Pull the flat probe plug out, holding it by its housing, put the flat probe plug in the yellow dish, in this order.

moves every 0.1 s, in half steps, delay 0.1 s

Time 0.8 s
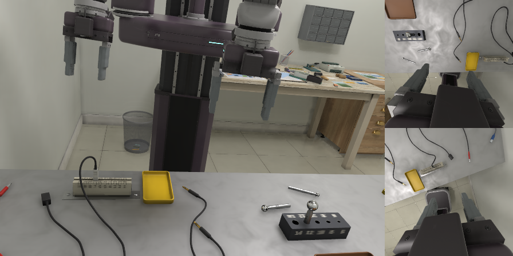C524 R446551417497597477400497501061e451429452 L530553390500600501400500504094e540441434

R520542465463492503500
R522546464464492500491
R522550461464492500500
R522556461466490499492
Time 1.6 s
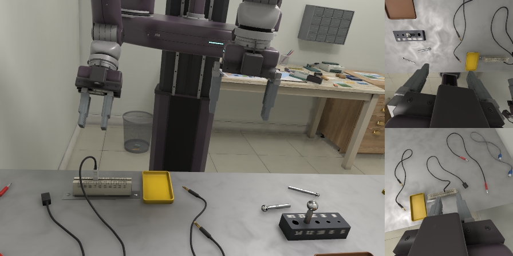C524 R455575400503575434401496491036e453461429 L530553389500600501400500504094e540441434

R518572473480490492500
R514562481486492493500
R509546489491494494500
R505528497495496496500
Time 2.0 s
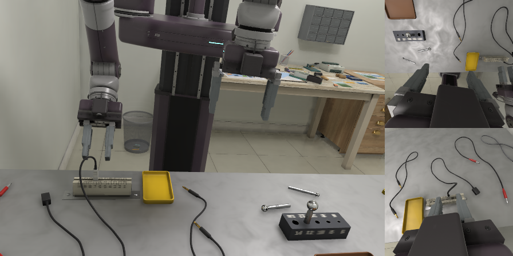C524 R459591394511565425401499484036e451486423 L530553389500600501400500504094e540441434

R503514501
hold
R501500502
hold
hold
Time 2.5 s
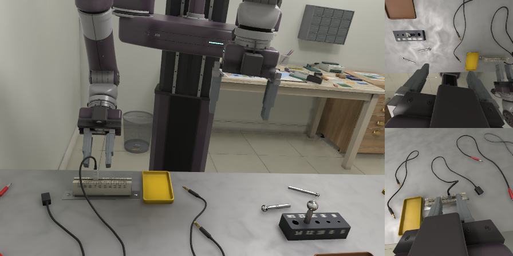C524 R459593393513564424401500483036e450489423 L530553389500600501400500504094e540441434

hold
hold
R499496503
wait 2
R503500501500500500495
R502504496
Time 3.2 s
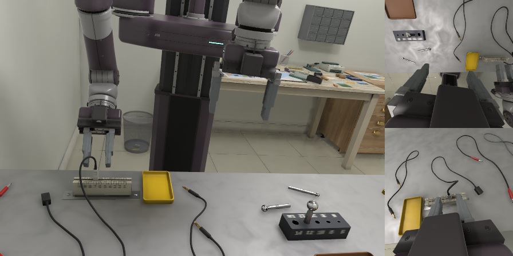C524 R459593393513564424401500484036e450489423 L530553389500600501400500504094e540441434

R502506489500500500495
R502510484
R503510483500500500496
R501508487
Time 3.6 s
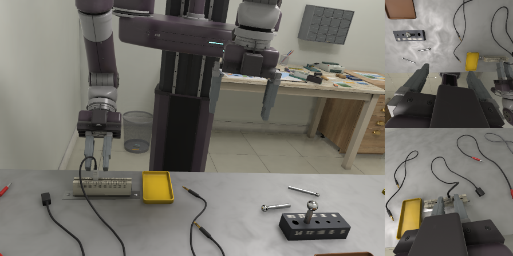C524 R459595391513564425401500483022e451490423 L530553389500600501400500504094e540441434

R500504493
hold
hold
R501498502500500500478
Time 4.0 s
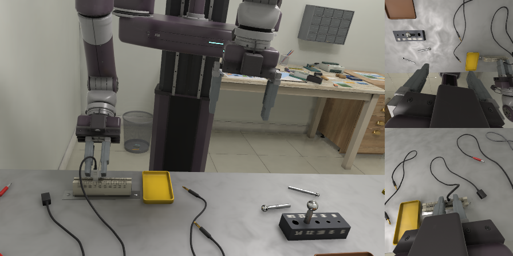C524 R460596389513564425401500483022e451491422 L530553389500600501400500504094e540441434

hold
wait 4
R501496502
R501492502
R501486502
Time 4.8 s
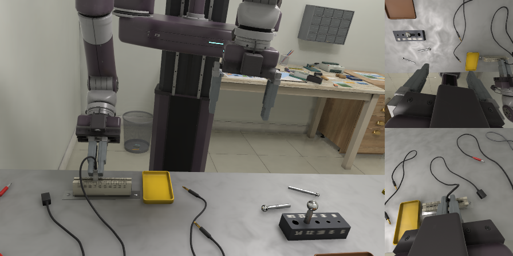C524 R460596389513565425401500484009e451491422 L530553389500600501400500504094e540441434

R501480502
R501476502
R501476502
R501480502
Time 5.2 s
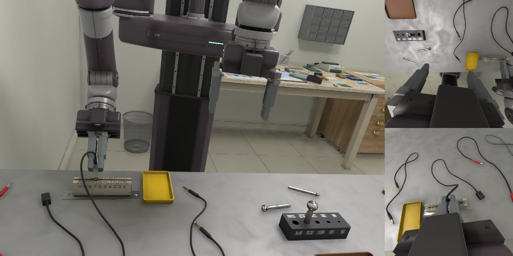C524 R460592389513564425401500483009e451488423 L530553390500600501400500504094e540441434

R500482500
hold
R499494503
hold
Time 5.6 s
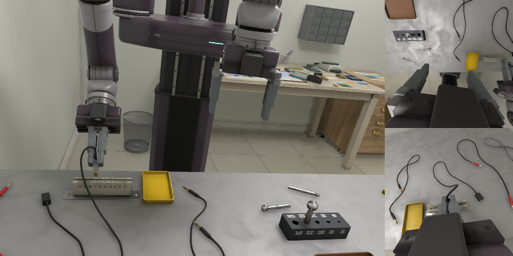C524 R460589389513565425401500483009e451484423 L530553389500600501400500504094e540441434

hold
R506500506504500499500
R512498507510500501500
R523498509520500501500
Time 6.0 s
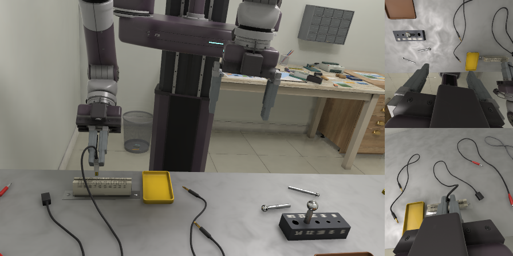C524 R460589389513566426401501484009e451484423 L530553389500600501400500504094e540441434

R533498514530500502500
R538498518535500503500
R537500519537498505500
R537502519538498506500
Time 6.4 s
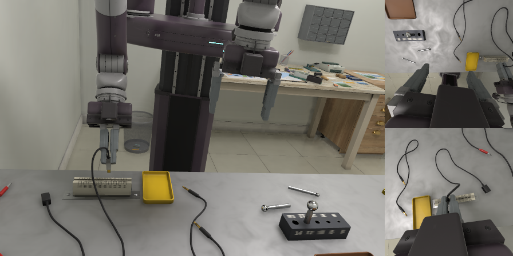C524 R467590392512580442401503484009e459476423 L530553389500600501400500504094e540441434

R535502517536498507500
R535502517537500509500
R535502517537500509500
R535504517538498506500
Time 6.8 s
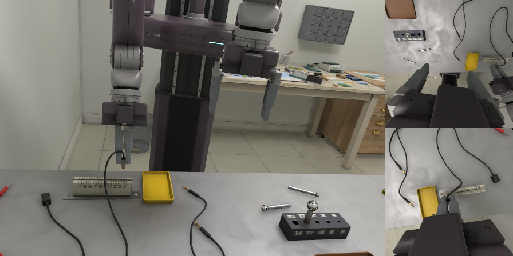C524 R475590396507593465401501484009e468468424 L530553389500600501400500504094e540441434

R535508517538498506500
R534510516538500506500e533510481 Le500502500
R533512517537500509500e535516477 Le501502502
R533516517537500509500
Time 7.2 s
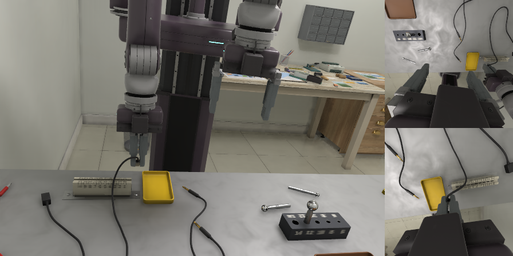C524 R483593399501600496401500484009e477469421 L530553389500600501400500504094e540441434

R530520516536500507500
R530522516535500506500
R527528516534500504500
R522534512529500505500
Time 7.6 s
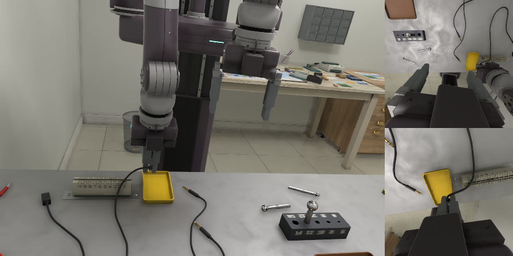C524 R489597402496598519401499484009e481476420 L530553389500600501400500504094e540442434

R516536509524500503500
R510534508514500500500
R504530507
R502520503500500500500
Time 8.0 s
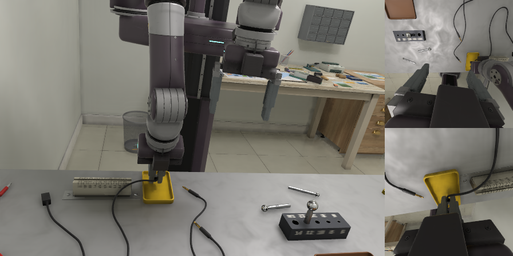C524 R492605404494594534401500484009e484492418 L530553389500600501400500504094e540442434

R499512503
hold
hold
hold
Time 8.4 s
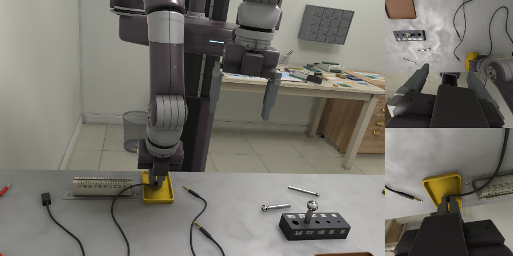C524 R492607404494594534401500484009e484494418 L530553390500600501400500504094e540442434

R501498502500500500513
hold
hold
hold
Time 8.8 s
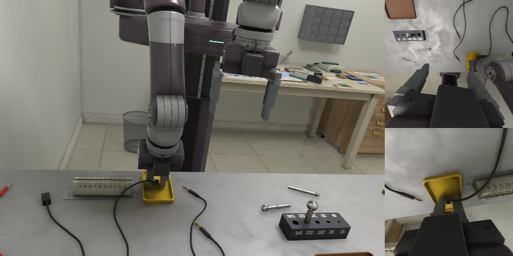C524 R492607404494594534401500484022e484494418 L530553389500600501400500504094e540442434

R498496501
R498490501
R499478503497500499504
R499462503493500497500
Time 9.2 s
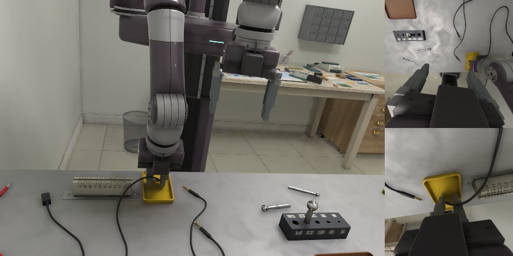C524 R492606404494594533401500484024e484493418 L530553389500600501400500504094e540442434

R499442503492500498516
R499428503490500499500
R500424500487500499514
R500428500489500498500
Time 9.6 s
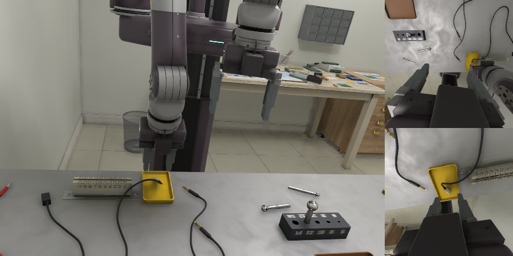C524 R492593404496596526401500484055e484480420 L530553389500600501400500504094e540442434

R498440501492500498508
R498460501
R499478503498500501500
hold
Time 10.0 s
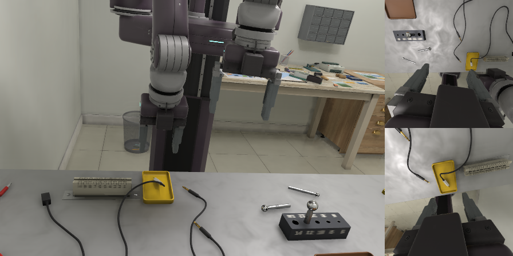C524 R492582404496598520401500484064e483466423 L530553390500600501400500504094e540442434

hold
hold
hold
hold
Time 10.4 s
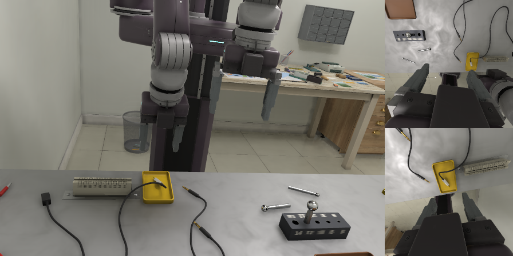C524 R492582404496598520401500484064e483466423 L530553389500600501400500504094e540442434

hold
hold
hold
hold
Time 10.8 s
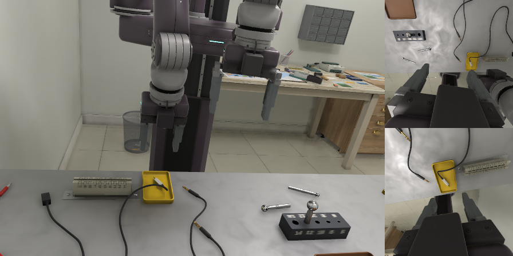C524 R492582404496598521401500484064e483466423 L530553389500600501400500504094e540442434

hold
hold
hold
hold
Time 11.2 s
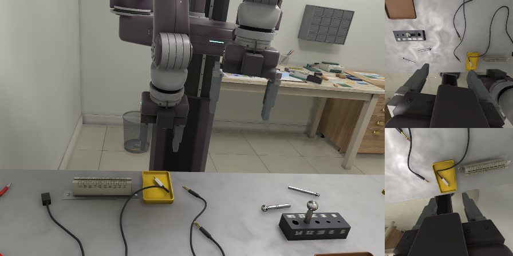C524 R492582404496598521401500484064e483466423 L530553389500600501400500504094e540442434

hold
hold
hold
hold
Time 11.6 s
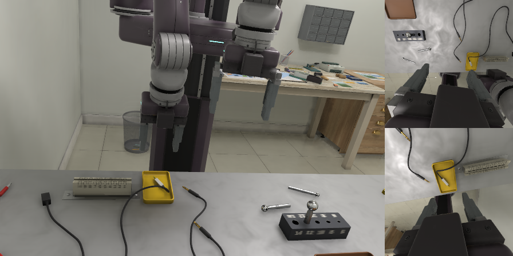C524 R492582404496598521401500484064e483466423 L530553389500600501400500504094e540442434

hold
hold
hold
hold
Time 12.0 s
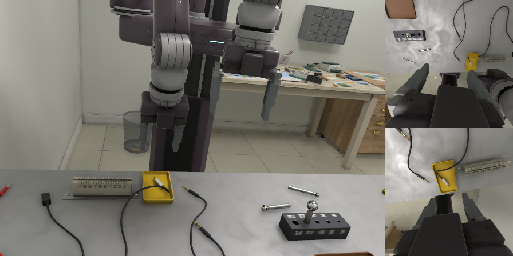C524 R492582404496598521401500484064e483466423 L530553389500600501400500504094e540442434

hold
hold
hold
hold
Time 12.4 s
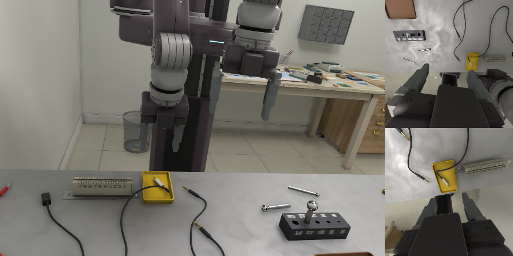C524 R492582404496598521401500484064e483466423 L530553389500600501400500504094e540442434

done
